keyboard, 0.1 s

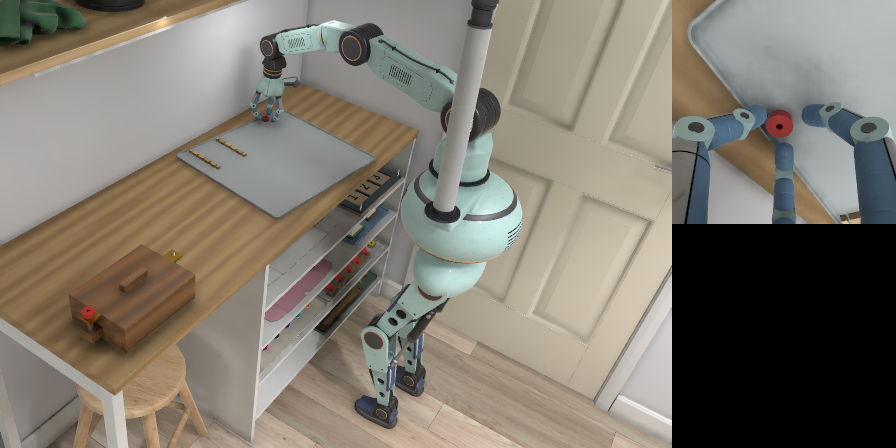R -92 1084 1986, -4 100 4, -15 3 -99, 36, tips 0 -26 147, 23 13 147, -22 13 147. Base. Camera 1115, 8 60 79, 99 -13 0

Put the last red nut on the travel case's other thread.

> f2 w1 x15 index -3 -2 0 middle 4 -2 0
